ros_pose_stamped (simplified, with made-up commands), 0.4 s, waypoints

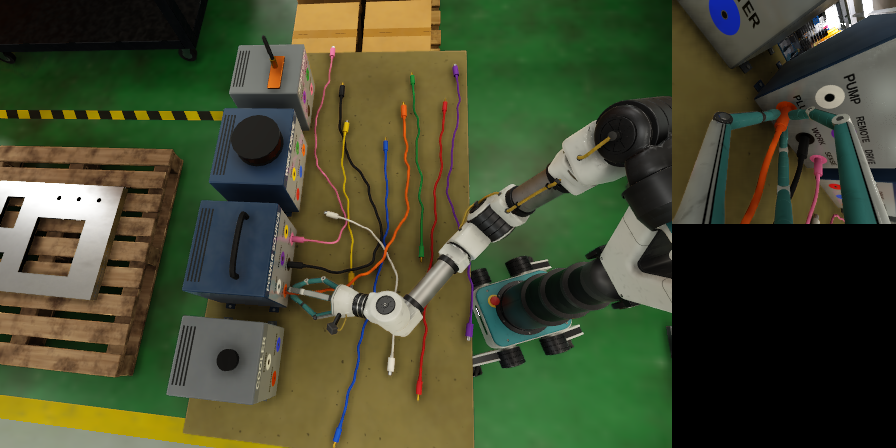R 732 -206 49, 80 -46 -37, -24 -82 51, 13, tips 0 -12 198, 10 8 198, -12 6 198. Base. Camera 541 16 1089, 2 -34 -94, -96 27 -12
pose: {position: {x: 0.7316, y: -0.2056, z: 0.0488}, orientation: {x: 0.828, y: 0.025, z: 0.477, w: 0.295}}
gripper: {position: 0.0129}
thumb: {thumb_x: 0.0000, thumb_y: -0.0124, thumb_z: 0.1979}
index: {index_x: 0.0097, index_y: 0.0079, index_z: 0.1976}
middle: {middle_x: -0.0123, middle_y: 0.0059, middle_z: 0.1985}
base: {forward: 0.0000, left: 0.0000, turn_left: 0.000}

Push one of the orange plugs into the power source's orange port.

pose: {position: {x: 0.7285, y: -0.2041, z: 0.0528}, orientation: {x: 0.829, y: 0.020, z: 0.475, w: 0.296}}
gripper: {position: 0.0013}
thumb: {thumb_x: 0.0000, thumb_y: -0.0136, thumb_z: 0.1980}
index: {index_x: 0.0106, index_y: 0.0085, index_z: 0.1974}
middle: {middle_x: -0.0131, middle_y: 0.0060, middle_z: 0.1986}
base: {forward: 0.0001, left: 0.0004, turn_left: 0.000}
